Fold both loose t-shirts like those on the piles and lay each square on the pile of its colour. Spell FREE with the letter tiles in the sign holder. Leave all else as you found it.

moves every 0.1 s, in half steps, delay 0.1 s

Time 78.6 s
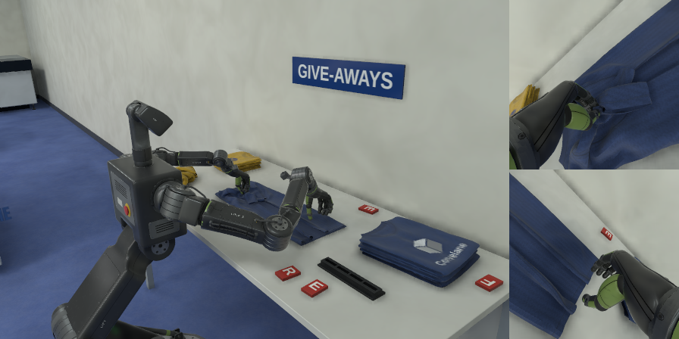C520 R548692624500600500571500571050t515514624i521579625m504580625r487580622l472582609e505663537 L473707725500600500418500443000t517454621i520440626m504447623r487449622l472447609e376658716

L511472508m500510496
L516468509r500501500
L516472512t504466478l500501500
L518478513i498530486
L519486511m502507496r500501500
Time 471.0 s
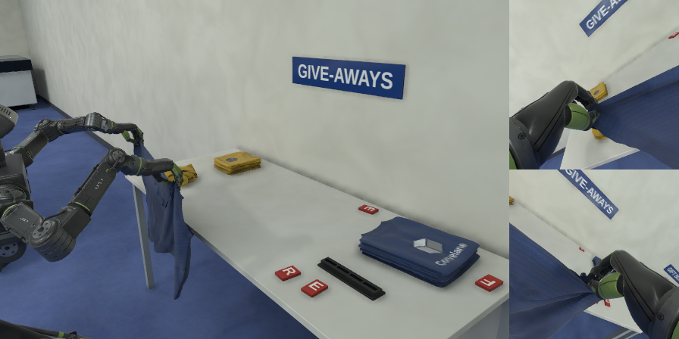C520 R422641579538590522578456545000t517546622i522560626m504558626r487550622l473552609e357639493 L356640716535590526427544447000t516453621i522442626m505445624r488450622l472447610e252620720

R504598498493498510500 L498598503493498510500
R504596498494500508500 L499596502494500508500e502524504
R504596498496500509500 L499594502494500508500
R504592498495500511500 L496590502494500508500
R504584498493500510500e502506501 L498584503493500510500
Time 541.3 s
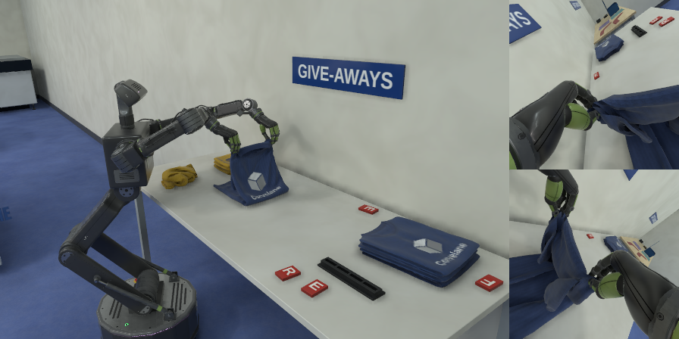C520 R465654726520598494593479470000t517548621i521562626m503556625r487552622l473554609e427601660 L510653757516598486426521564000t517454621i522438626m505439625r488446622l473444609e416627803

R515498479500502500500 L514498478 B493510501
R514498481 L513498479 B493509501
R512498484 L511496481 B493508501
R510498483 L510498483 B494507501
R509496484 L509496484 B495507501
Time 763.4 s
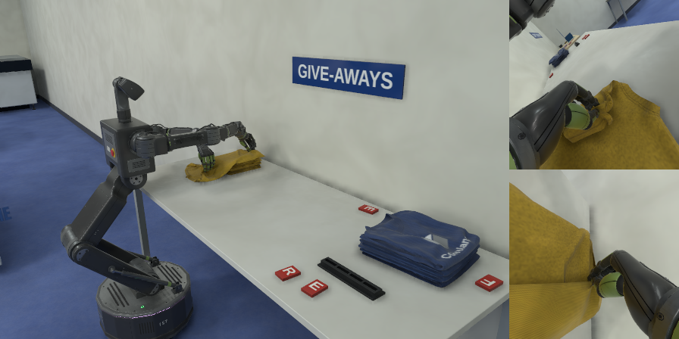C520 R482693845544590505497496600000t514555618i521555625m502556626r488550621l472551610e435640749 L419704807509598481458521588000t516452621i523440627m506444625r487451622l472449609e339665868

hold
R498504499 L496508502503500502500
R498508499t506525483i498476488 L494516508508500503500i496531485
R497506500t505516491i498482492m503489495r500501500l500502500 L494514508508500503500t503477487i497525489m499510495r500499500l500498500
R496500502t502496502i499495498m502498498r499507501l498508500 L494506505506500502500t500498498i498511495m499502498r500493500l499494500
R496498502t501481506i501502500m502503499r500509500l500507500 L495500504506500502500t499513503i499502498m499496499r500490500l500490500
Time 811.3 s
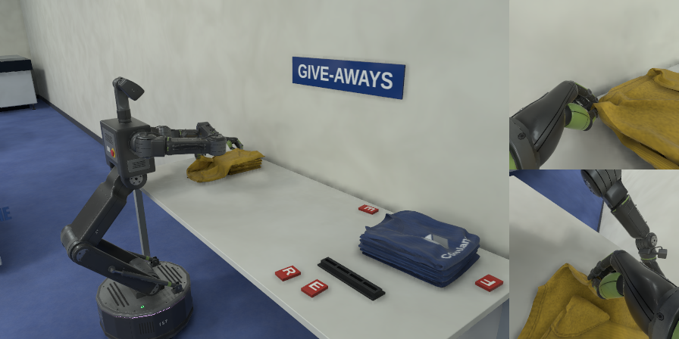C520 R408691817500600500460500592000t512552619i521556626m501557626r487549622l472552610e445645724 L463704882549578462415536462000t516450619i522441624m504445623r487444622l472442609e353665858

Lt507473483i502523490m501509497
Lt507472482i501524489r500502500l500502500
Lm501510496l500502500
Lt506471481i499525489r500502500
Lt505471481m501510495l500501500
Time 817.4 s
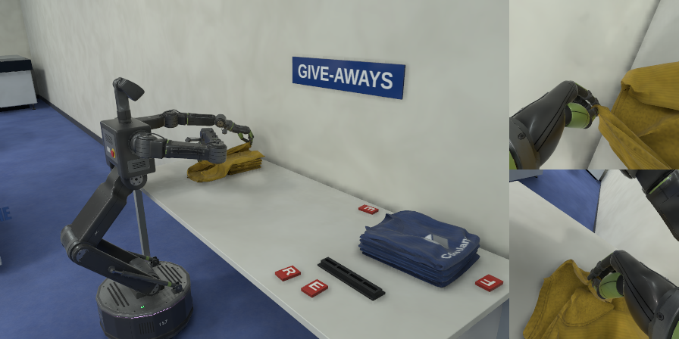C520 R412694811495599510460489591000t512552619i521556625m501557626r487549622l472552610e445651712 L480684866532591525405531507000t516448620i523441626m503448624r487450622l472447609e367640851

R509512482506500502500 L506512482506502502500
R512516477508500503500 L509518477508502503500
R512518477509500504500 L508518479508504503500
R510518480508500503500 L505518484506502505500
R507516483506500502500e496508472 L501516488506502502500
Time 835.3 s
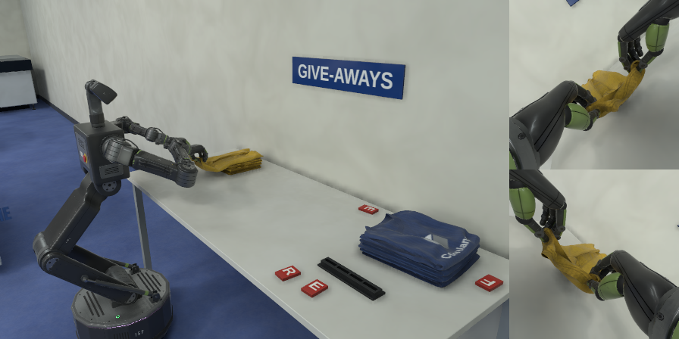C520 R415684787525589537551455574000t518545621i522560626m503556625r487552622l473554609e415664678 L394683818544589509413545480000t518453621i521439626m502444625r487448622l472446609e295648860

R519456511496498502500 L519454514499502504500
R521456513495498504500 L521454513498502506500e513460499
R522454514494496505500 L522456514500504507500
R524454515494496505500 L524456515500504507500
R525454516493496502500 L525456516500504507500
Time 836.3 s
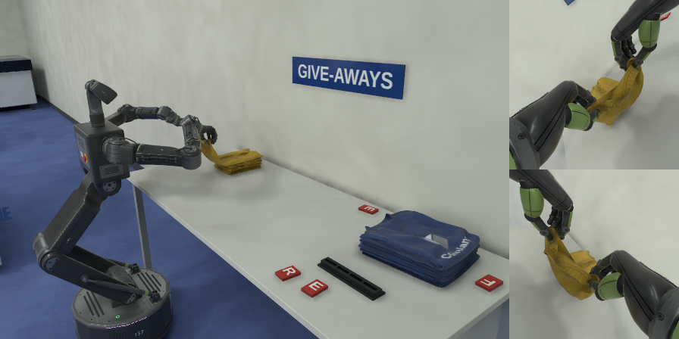C520 R428663796517595528549467581000t518545621i522560626m503556625r487552622l473554609e419647689 L407662826532595505407533485000t518453621i521439626m502444624r487448622l472446609e302631858

R535470523492496504500 L537470524498502509500
R537470524492496504500 L537472524498502509500
R537474524492498504500 L536474522500504507500e536478482
R533476522492498504500 L535476520500504507500
R527480517493496502500 L529480519500504507500
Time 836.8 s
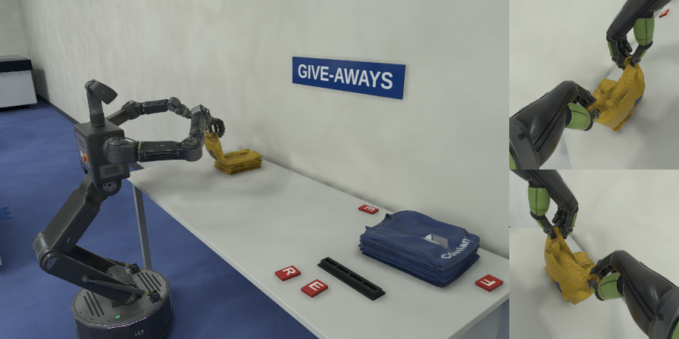C520 R438656802512597521548476585000t518545621i522560626m503555624r487552622l473554609e419641699 L417655833524597503404525488000t518453621i521439626m502444624r487448622l472446609e310626854

R519484514495496504500 L519486514500502507500
R510492507 L510490507501502506500
R502494501
hold
hold
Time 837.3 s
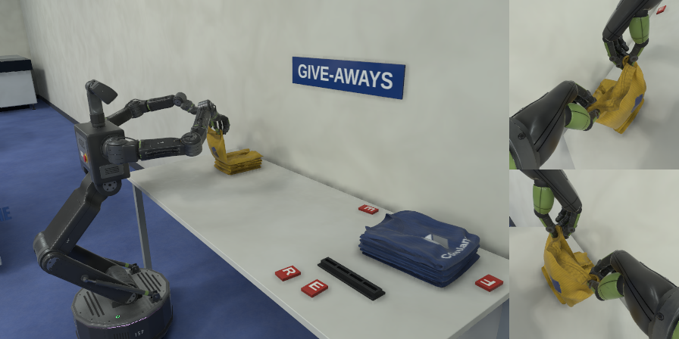C520 R443653805509598517546481587000t518545622i522560626m503555624r487552622l473554609e418638705 L422652836519598502402519491000t518453621i521439626m502444624r487448622l472446609e316624851

R498498499
hold
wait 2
B501500500
B508500500
B520500500
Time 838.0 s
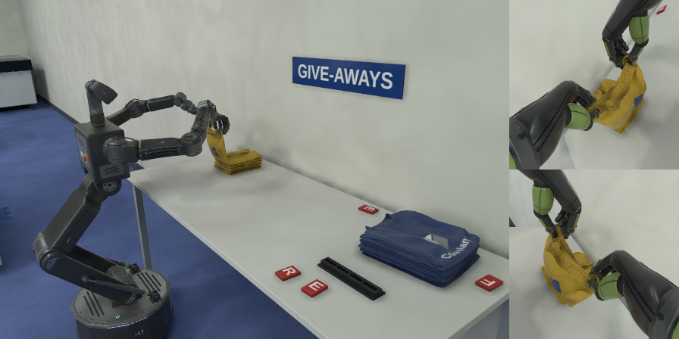C520 R443653806509598517546480586000t518545622i522560626m503555624r487552622l473554609e418638705 L422652836519598502402519490000t518453621i521439626m502444624r487448622l472446609e316624851

B532500499
B541500499
B547500499
B548500499
B544500499
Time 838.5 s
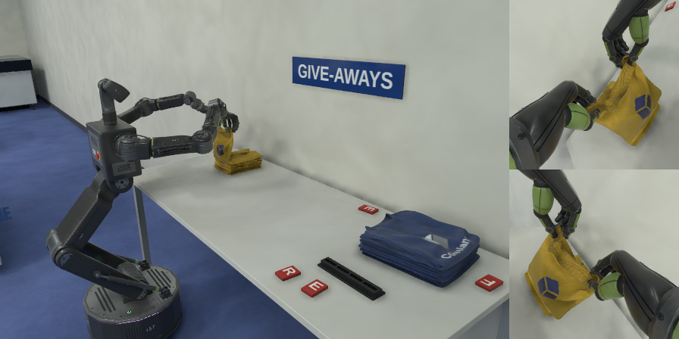C520 R458653815509598517547481586000t518545622i522560626m503555624r487552622l473554609e433638715 L437652846519598502402519491000t518453621i521439626m502444624r487448622l472446609e331624861

R492492494498500499500 B536500500
B526500500
B515500500
hold
hold
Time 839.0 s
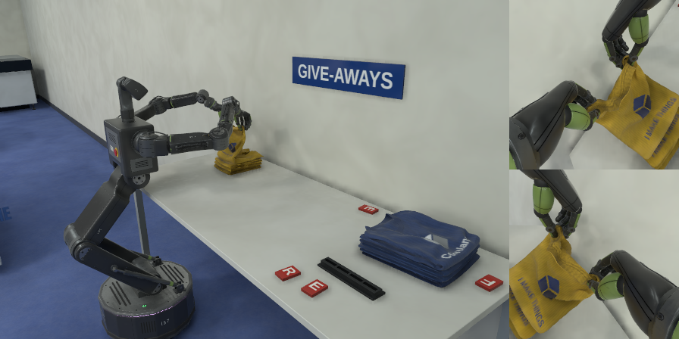C520 R472653824509598516547481586000t518545622i522560626m503555624r487552622l473554609e447637724 L451652855519598502402519491000t518453621i521439626m502444624r487448622l472446609e345624871

hold
hold
hold
hold
hold
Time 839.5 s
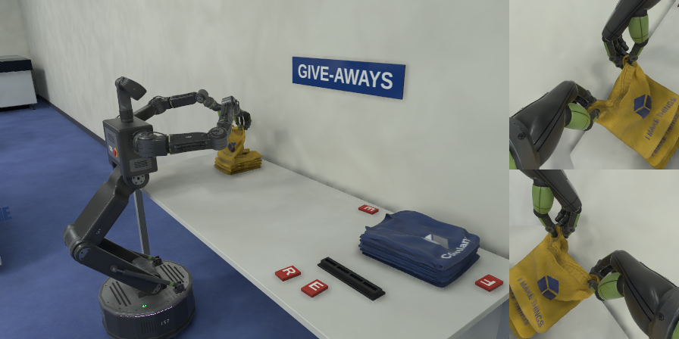C520 R472653824509598516547481586000t518545622i522560626m503555624r487552622l473554609e447637724 L451652855519598502402519491000t518453621i521439626m502444624r487448622l472446609e346624870

hold
hold
hold
hold
hold
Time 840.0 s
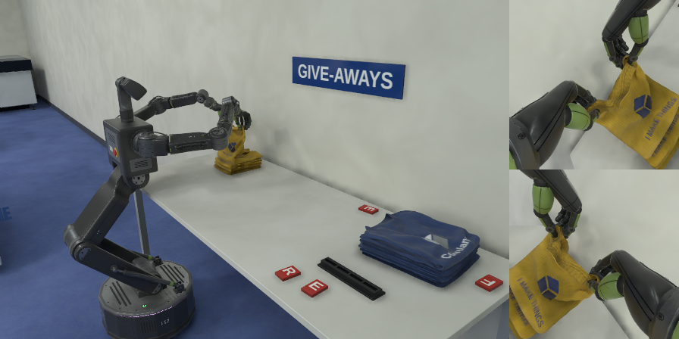C520 R472653824509598516547481586000t518545622i522560626m503555624r487552622l473554609e447637724 L451652855519598502402519491000t518453621i521439626m502444624r487448622l472446609e346624871

hold
hold
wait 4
R508508506497500500500 L508508506500500503500
R519520514495498504500 L519520514500500507500
R530530520494498505500 L529530521500502507500
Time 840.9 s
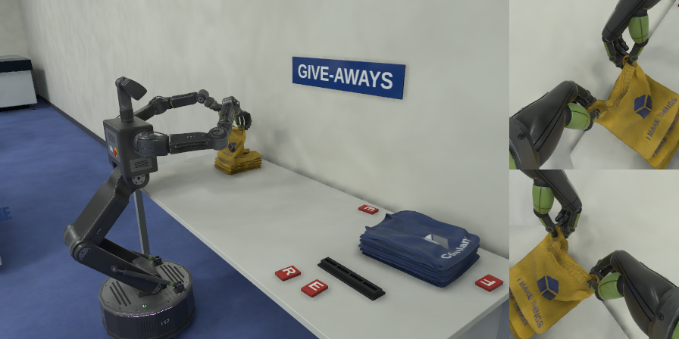C520 R473654825509598516547482587000t518545622i522560626m503555624r487552622l473554609e447637725 L452653855518598502402518491000t518453621i521439626m502444624r487448622l472446609e346624870

R535532523493498502500 L532532524500502507500
R533532522493498502500 L531534523500500507500
R529534519495498504500 L527534520500500507500
R525538516496500502500 L524538518501502506500
R524542515494500501500 L523540517499502504500
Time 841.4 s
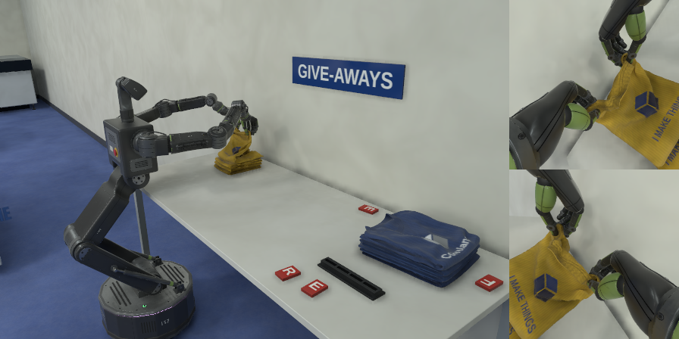C520 R481663831504599510545490589000t518545622i522560626m503555624r487552622l473554609e445639735 L460662862510599501401510492000t518453621i521439626m502444624r487448622l472446609e356629865

R522546514494498501500 L521546515499500504500
R521546513496498502500 L519546514501500506500
R517538510496500502500 L515540511501502506500
R512528507494500501500 L511528508501502506500
R503514502 L505514504
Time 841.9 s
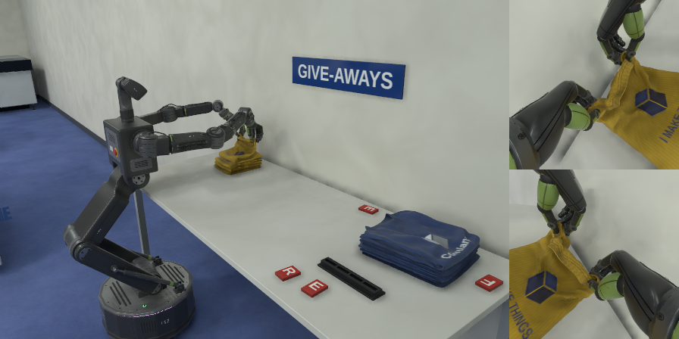C520 R488675834502600505545495589000t518545622i522560626m503555624r487552622l473554609e441642744 L465674866505600500400505493000t518453621i521439626m502444624r487448622l472446609e364635859

R498502499
R498498496500500500500
hold
hold
R489480495503500500500 L489482495500498497500
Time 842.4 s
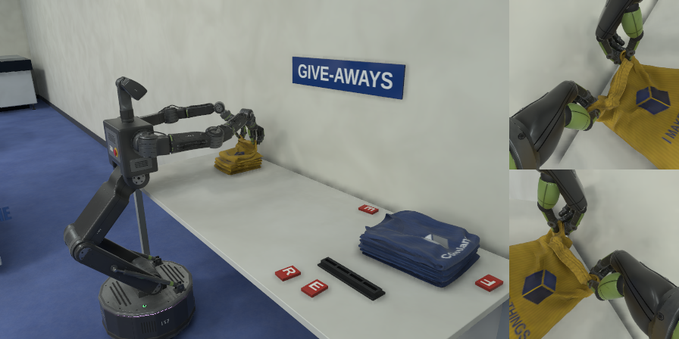C520 R489678835502600503544497590000t518545622i522560626m503555624r487552622l473554609e440642747 L466676867504600500400504494000t518453621i521439626m502444624r487448622l472446609e366636857

R479462487504500498500 L479464487499498494500e476478522
R473450480505502496500e518488461 L473450483500498493500e468470526
R469446477505502496500 L469444477502500494500e471476523
R469446477507502498500 L468446476501500496500e470478520
R468454479507502498500 L468452479499498494500
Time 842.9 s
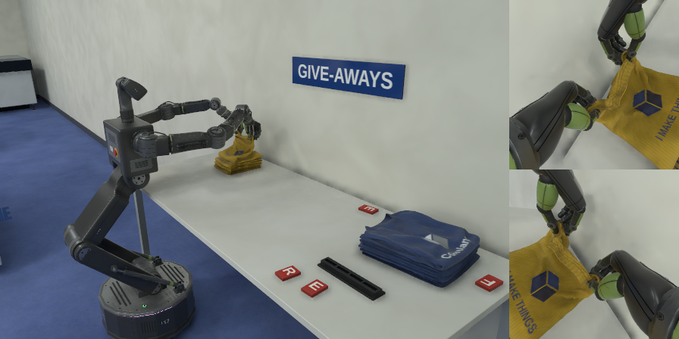C520 R484668832504600507545492589000t518545622i522560626m503555624r487552622l473554609e443640738 L462667864508600501401508492000t518453621i521439626m502444624r487448622l472446609e358630863

R467458478 L465458480499498494500
R465462477504500498500 L464462478499500494500
R463464476505500496500 L463466476501500496500
R462468474504500498500 L463466476501498496500
R460470473506502499500 L462468474501498496500
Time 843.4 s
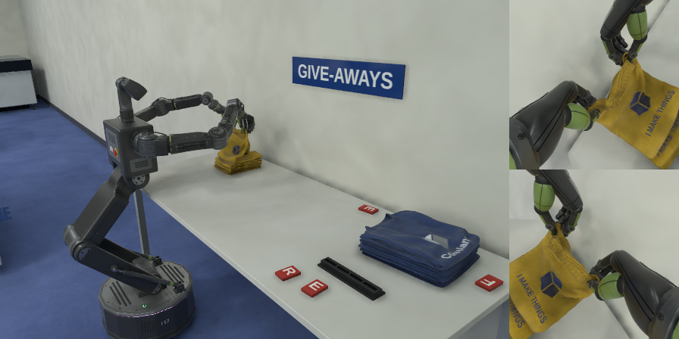C520 R475658826507599512546486588000t518545621i522560626m503555624r487552622l473554609e446638729 L453657858513599501401514491000t518453621i521439626m502444624r487448622l472446609e349626869

R460474473506502499500 L459474475499500494500
R460482473504500498500t503535477 L459480472499500494500
R459488472504500498500 L457488474501500496500
R457494471504500498500 L456494472502500494500e465494514
R455498470504500498500 L455498470500500493500e465496514
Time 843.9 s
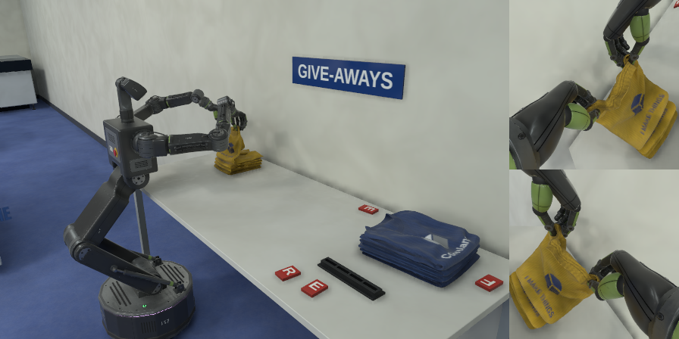C520 R465652820509598517546481587000t518545621i522560626m503555624r487552622l473554609e448638720 L443651851519598502402519490000t518453621i521439626m502444624r487448622l472446609e340623873

R452502467505500496500 L452502467499500494500e466498512
R450504466505500496500 L449504468501500496500
R452506467504500498500 L451506469501500496500
R455508470506500499500e499506467 L455508470501500496500e482504504
R457520471506500499500 L456520472499500494500
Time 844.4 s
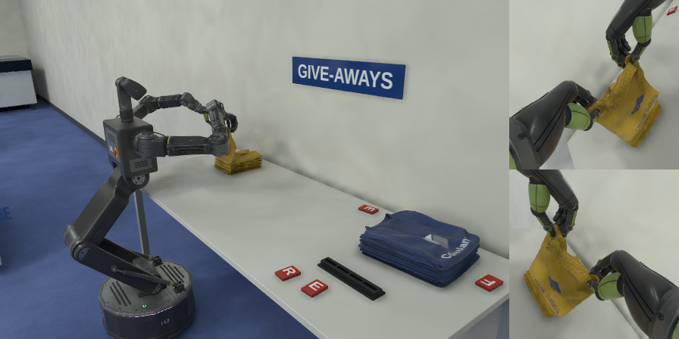C520 R453653811512597521546475585000t518545621i522560626m503555624r487552622l473554609e449641710 L431652843525597503404525490000t518453620i521439626m502444624r487448622l472446609e330623877

R459532472505498496500 L457530474499500494500t504467479
R463538476505498496500 L462536474500502493500
R473534480504500498500 L470534480502502494500
R484520488503500500500 L483522490500500497500t504467478i498529487l500501500
R494506495 L494506495m502512494
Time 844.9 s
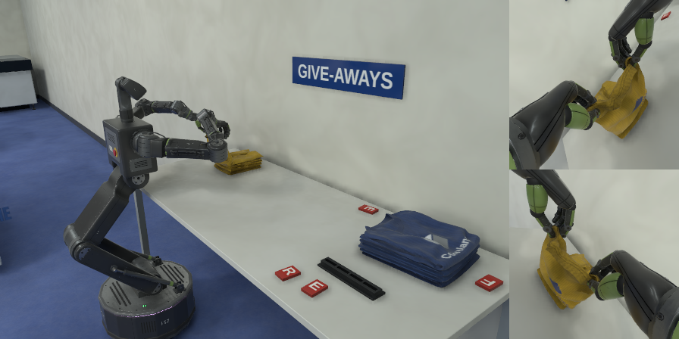C520 R443661805515595527545470584000t518545621i522560626m503555624r487552622l473554609e448646702 L421660836531595503405531491000t518452621i521438626m502444625r487448622l472446609e323628879

R498500499 Lr500501500
hold
L498498499
hold
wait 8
R506494505497500500500 L508494506500500503500
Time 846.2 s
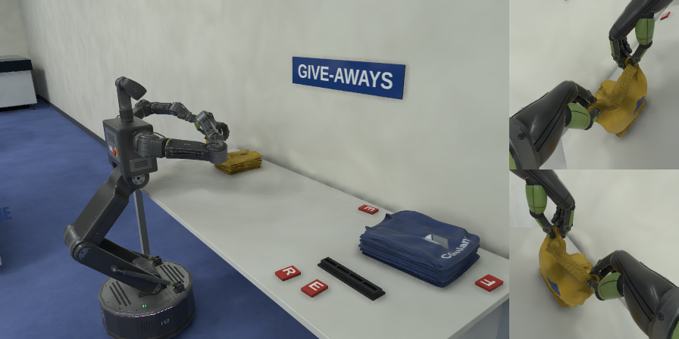C520 R442662805514595527545469584000t518545621i522560626m503555624r487552622l473554609e448647701 L420661836531595503405531490000t519452621i522438626m503444625r487449622l472447609e322629880

R516490512496500502500 L519490511499500504500
R525488516496500502500 L527488515499500504500
R530486520496500502500 L530486517501500506500
R532484521496500502500 L532484521501500506500
R533486522496500502500 L533486522499500504500
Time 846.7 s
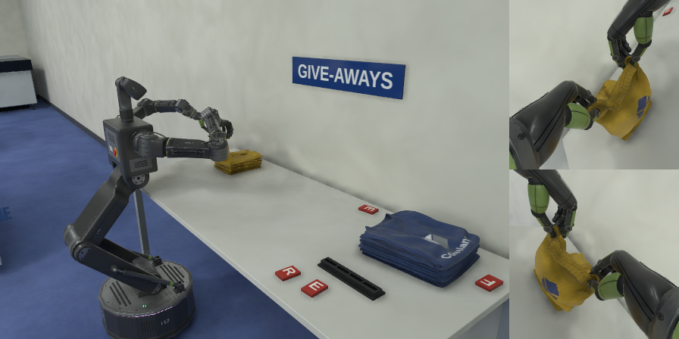C520 R448660809512596523545473585000t518545621i522560626m503555624r487552622l473554609e448645705 L427659840526596503404526490000t519452621i522438626m503444625r487449622l472447609e326627879

R535488523496500502500 L535488523499500504500e524486491
R535490523496500502500 L536492522501500506500
R537496524493500502500 L538494523501500506500
R540500527493500502500e500486534 L538500526500502507500
R541502528495498504500 L541504528500502507500
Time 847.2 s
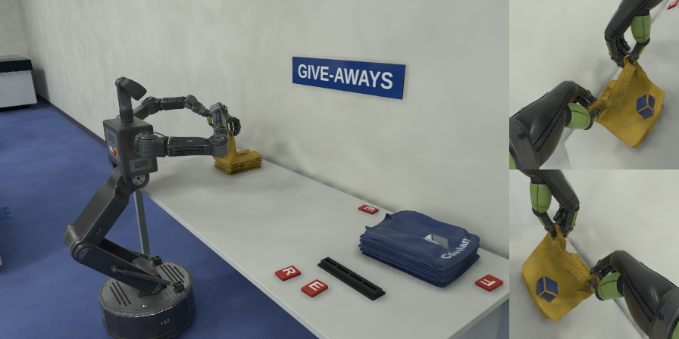C520 R458658815510598518546480586000t518545621i522560626m503555624r487552622l473554609e448642713 L437657846521598502403521491000t519452621i522438626m503444625r487449622l472447609e333625876

R543502526495498504500 L544506528500500507500
R541508525493500502500 L543506526500500507500
R538508526493500502500 L539506524501502506500
R535512523496498502500 L533512522499502504500
R532516521496498502500 L532518521499500504500
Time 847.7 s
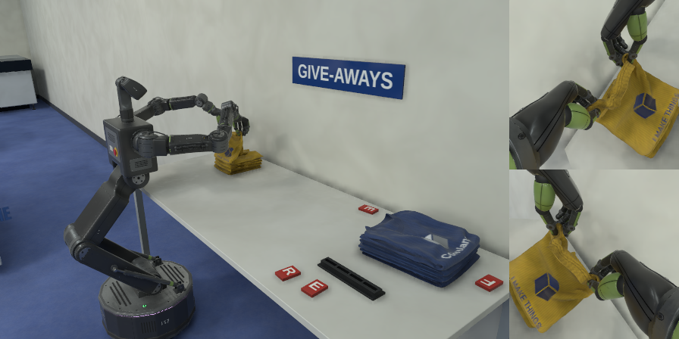C520 R470661823506599512545487588000t518545621i522560626m503555624r487552622l473554609e448640722 L448660854514599501401514492000t519452621i522438626m503444625r487449622l472447609e344625872

R530524520494500501500 L530524520501500506500
R529528519494500501500 L529528519501502506500
R527530517496498502500 L526532519499502504500
R525528516496498502500 L524530518499500504500
R521524513496500502500 L519524511501500506500
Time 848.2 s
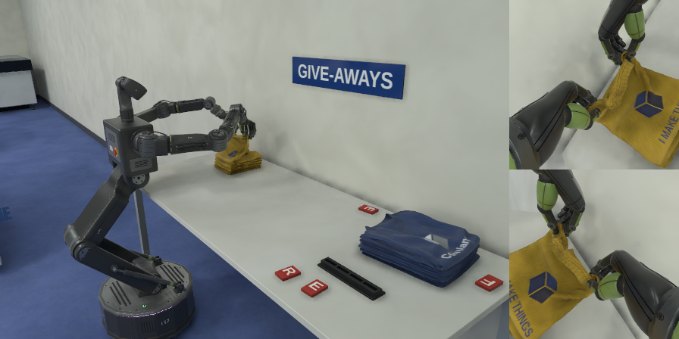C520 R478668828503600507544492589000t518545621i522560626m503555624r487552622l473554609e446641731 L456668860508600500401508493000t519452621i522438626m503444625r487449622l472447609e352629868

R514518508496500502500 L514516508
R505508504 L506508505
L500500500500500500500
hold
hold
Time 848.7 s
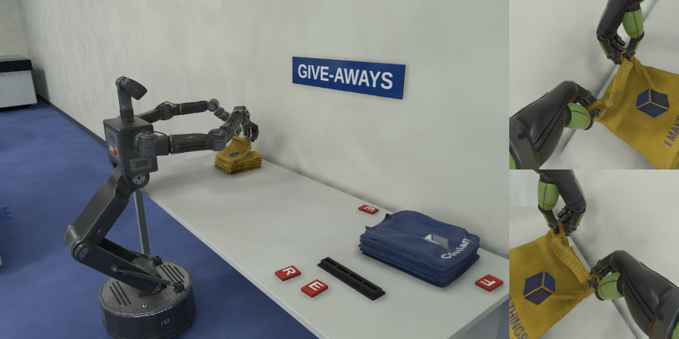C520 R481672830502600505544495590000t518545621i522560626m503555624r487552622l473554609e444642736 L459671862506600500400506493000t519452621i522438626m503444625r487449622l472447609e356632865

L498498499
hold
R503504502498500499500 L502504501502500501500
R510512507496502499500 L510512507502500504500
R516520512494502501500 L519522511501498506500
R524526515 L525526513501498506500
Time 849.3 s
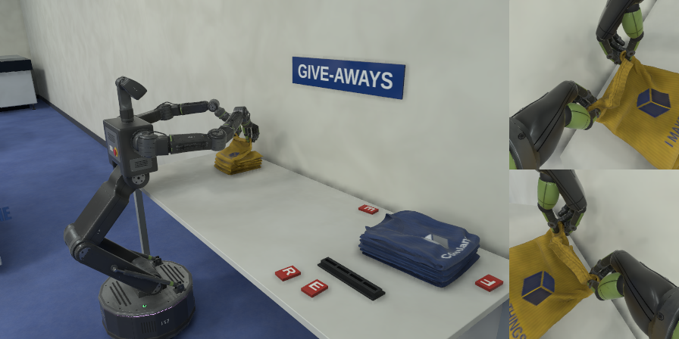C520 R482673831502600503545496589000t518545621i522560626m503555624r487552622l473554609e444642738 L460672863504600501400504493000t519452621i522438626m503445625r487449622l472447609e358632864

R524530515497502500500 L524528515502498504500
R522530514496502499500 L522528514502498504500
R518526513496502499500 L519528511502498504500
R513526509496502499500 L514528508
R510526507496502499500 L510528507503498502500
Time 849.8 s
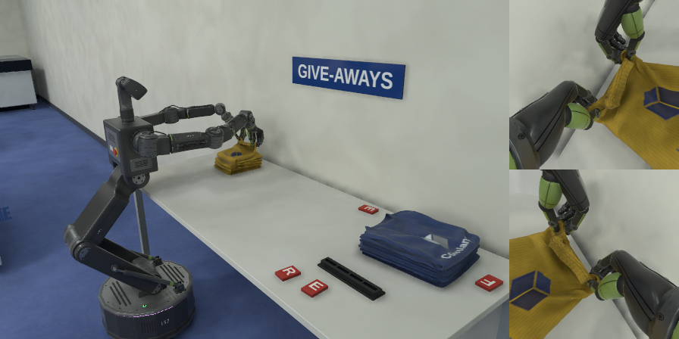C520 R488682835501600499546500589000t518545621i522560626m503555624r487552622l473554609e439642749 L466680867500600501400500491000t519452621i522438626m503445624r487449622l472447609e367636856

R508526506 L510526507
R508522506498502499500 L509522504502498504500
R506520505496502499500 L506518502
R500512500e452476562 L503510500
Re473490530 L497504500
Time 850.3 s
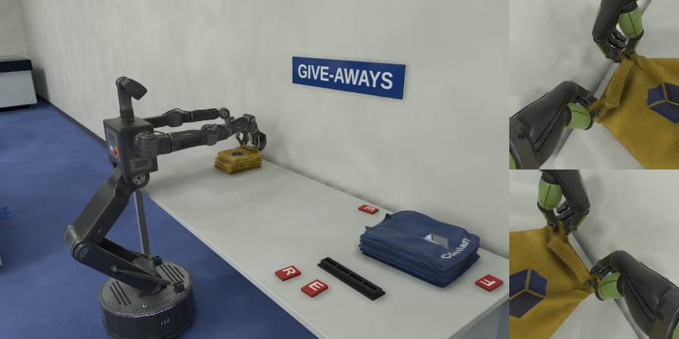C520 R492688837501600496547503588000t518545621i522560626m503555624r487552622l473554609e431640761 L470687868497600503401497490000t519452621i522438626m503445624r487449622l472447609e374639848

hold
R496498495i497472487
L497498498502500501500
Rt503535477
L495496496
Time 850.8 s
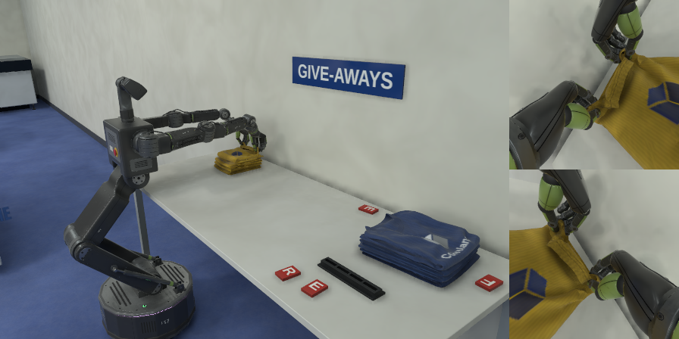C520 R492689837501600495547503588000t519545621i523560626m503554624r487552622l473554609e428639764 L470688869496600503401497490000t519452621i522438626m503445624r487449622l472447609e375640846

Rt503535477l500499500
hold
Rr500499500
R495498494i496472487
L494496495
hold
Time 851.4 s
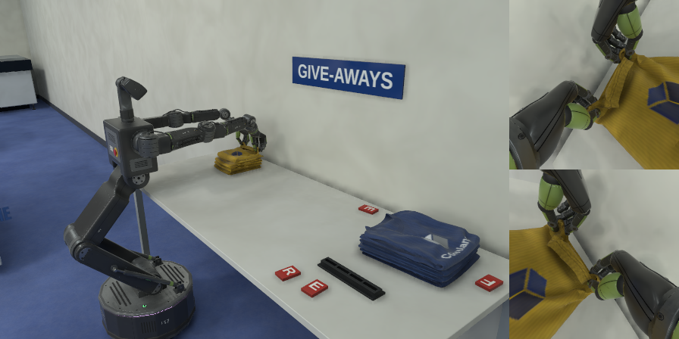C520 R492689837501600495547503588000t519546621i523560626m503554624r487551622l473553609e428639764 L470688869496600503401496490000t519452621i522438626m503445624r487449622l472447609e374640846

hold
L494498498
hold
hold
hold
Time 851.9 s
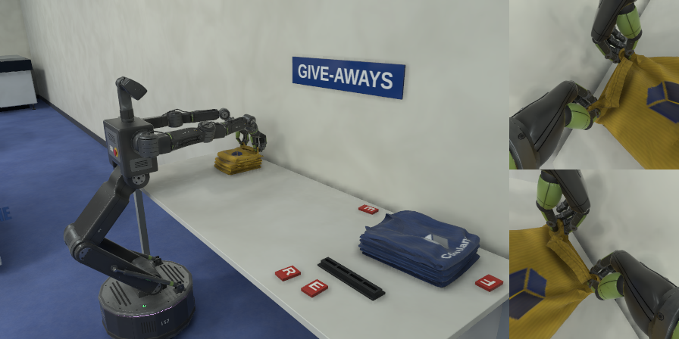C520 R492689837501600495547503588000t519546621i523560626m503554624r487551622l473553609e428639764 L469688869496600503401497490000t519452621i522438626m503445624r487449622l472447609e374640848

R490496493497500500500e506506492 L492496494499500502500
R487496491496500502500e517512480 L489496492499500504500
R487496488496500502500e523512472 L487496491
R483496485496500502500 L484496488499500504500
R482496487496500502500 L483496490501500506500
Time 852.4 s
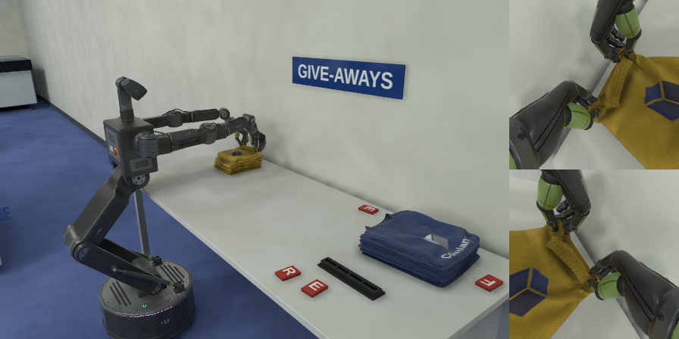C520 R490689836500600493547506588000t519546621i523560626m503554624r487551622l473553609e431640760 L468688868494600503401495490000t519452621i522438626m503445624r487449622l472447609e373639849

R482496487496500502500 L484494491501500506500
R485496489496500502500e505504494 L487496491499500504500e499490502
R489496492496500502500 L489496492499500504500
R491498496
R494498495499500502500
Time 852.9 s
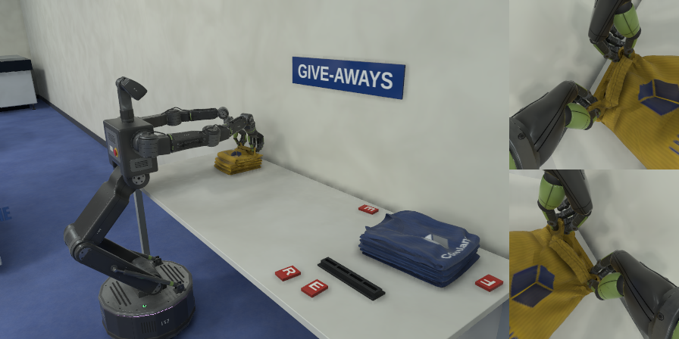C520 R487688834499599489547510588000t519546621i523560626m503554624r487551622l473553609e435642755 L465687866490599503401490490000t519452621i522438626m503445624r487449622l472447609e371637851

hold
hold
hold
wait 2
R494496495
hold
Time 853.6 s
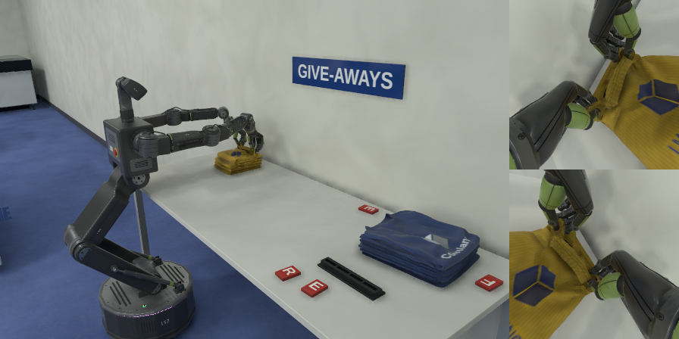C520 R487688834498599489547511587000t519546621i523560626m503554624r487551622l473553609e435642755 L465687866489599503401490490000t519452621i522438626m503445624r487449622l472447609e371637851

hold
hold
hold
R497498498
hold
R501498498504500498500 L499498502501500496500
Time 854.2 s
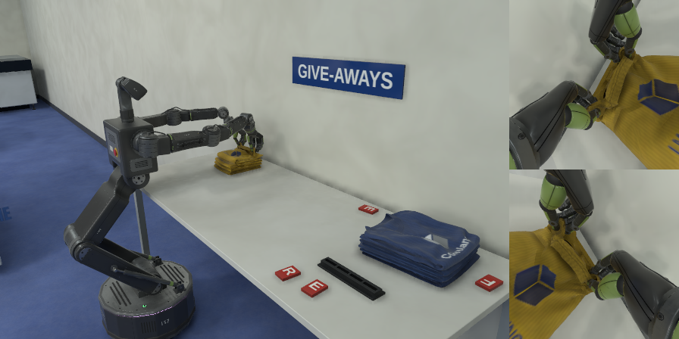C520 R487688834498599489547511587000t519546621i523560626m503553624r487551622l473553609e435642755 L465687866489599503401490490000t519452621i522438626m503445624r487449622l472447609e371637851

R507500500506500495500 L504500505500500493500
R509500502508500496500 L508500506500500490500
R509500504508500496500 L509500504500500490500
R509500504508500496500 L507500508502500491500
R506500505509500494500t503534478 L506500505502500491500
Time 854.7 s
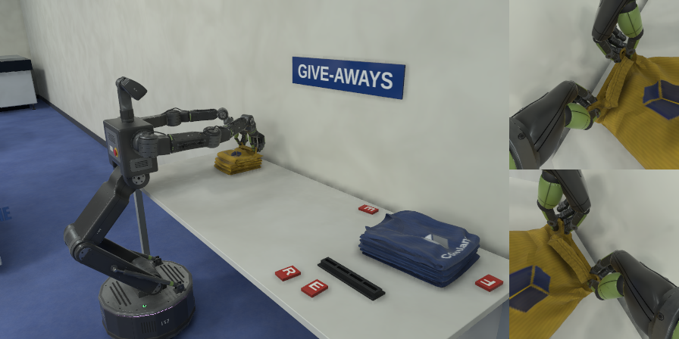C520 R490689835501600495547504588000t519546621i523560626m503553624r487551622l473553609e436643754 L467688867496600503401497490000t519452621i522438626m503445624r487449622l472447609e370639852

R503498502509500494500t501526486i497477491m501493497r500502500l500502500 L503498502502500491500t501476486i497524490m502509496r500498500l500499500
R503496500509500494500t498506498i498489497m501501500r500506500l499506501 L503496500500498490500t498496498i498512496m502501499r500494500l500494500
R500496500508500496500t497490502i499498499m501505501r500508500l499507500 L501496498500498490500t497512503i501503499m501496501r500491500l500492500
R499496502508502496500t497486502i500501499m501508501r500509500l500508500 L501496498503500490500t497516503i504500499m500493500r500491500l500493500
R499496502509502494500t497485502i500502499m500508501r500507500l500507500 L503496500503500490500t496517503m500493500l500494500
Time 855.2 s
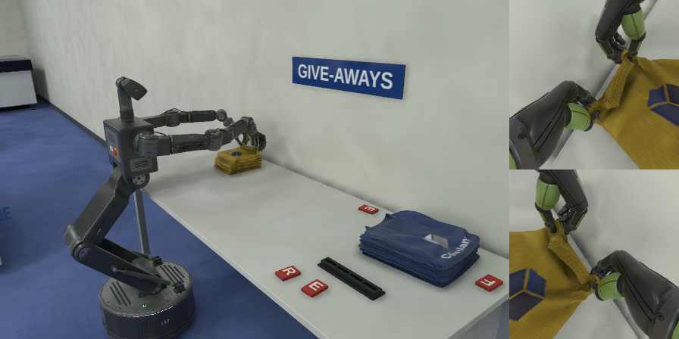C520 R491689837505600503547495588003t517540623i521560626m504557625r487557622l472559609e438646750 L470688868505600504401505489003t517459623i520440626m504442625r487442622l472440609e368640855

R499496502508502496500t498489501i500505499m500507500r500506500l501507500 L503496500500498490500t498512502i501496500m500494501r500495500l500494500
R502496501508500496500t499495500i500504500m500504500 L501496498500498490500t500505500i500496500m500497500r500496500l500495500
R500496503508500496500t500497500i500505500m500504500r500505500l500505500 L501496498502500491500t501503500i500495500m500496500r500495500l500494500
R499496502509502494500 L500496500502500491500
R502494501509502494500i500503500m500502500r500503500l500503500 L501496498500498490500i500497500m500497500r500497500
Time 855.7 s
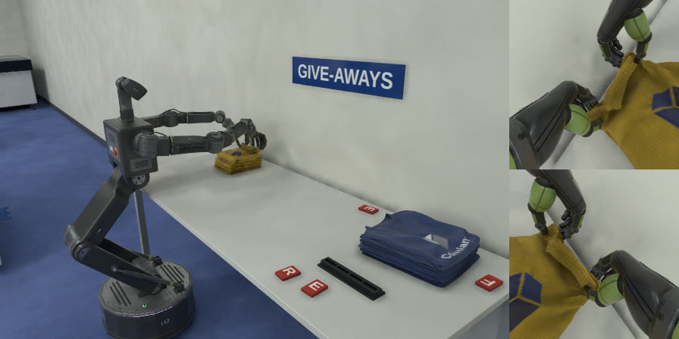C520 R492688839510599510548486587024t515527624i521566625m504567625r487566622l473568609e439648746 L471687869514599505402514489025t515473624i521434625m504434625r487434622l472431609e365641858

R506492502509502494500 L506494502501498488500t500501500
R508492503511502495500t500499500m500501500r500501500l500502500 L508494506501498488500t500501500m500499500r500498500l500499500
R509492504512502494500l500501500 L508492506501496488500
R511492505510504493500t500498500i500501500m500501500r500501500l500501500 L508492506502496487500t500501500i500499500m500499500l500498500
R509490504510504493500m500501500 L508492506502498487500t500501500
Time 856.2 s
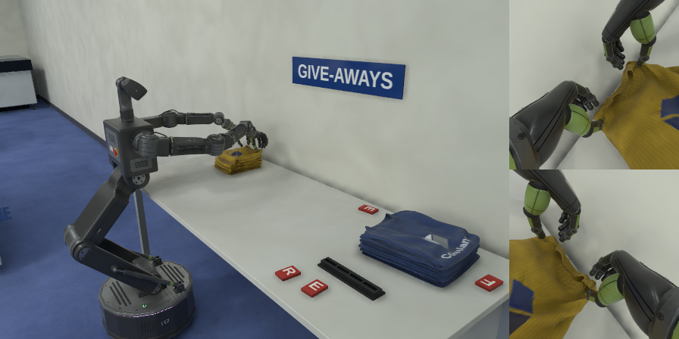C520 R495687840515597519549476584028t515526624i521568625m504568625r487569622l473571609e441650743 L474686870524597507404525487028t515475625i521432625m504432625r487431622l472429609e363642859

R506488505509502494500m500501500r500501500l500501500 L507492508501498488500t500501500i500499500m500499500r500499500
R503480502507502498500 L504482505t500501500
R498470499i500501500m500501500l500501500 L498470499501498498500t500501500i500499500m500499500
R495464496501500498500 L496464495
R494464495t501499500r501501500 L495464496t500501500e503480500
